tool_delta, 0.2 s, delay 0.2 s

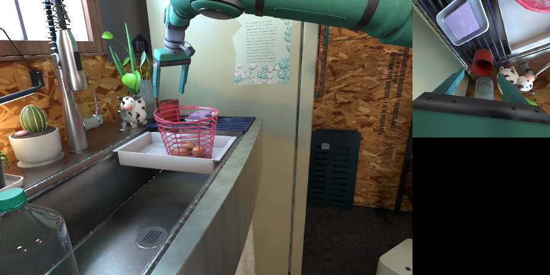R -153 145 1015, -23 91 33, -81 1 -59, 100. Camera 1222, -2 32 95, 100 6 0

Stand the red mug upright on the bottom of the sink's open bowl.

R497502509500500501500
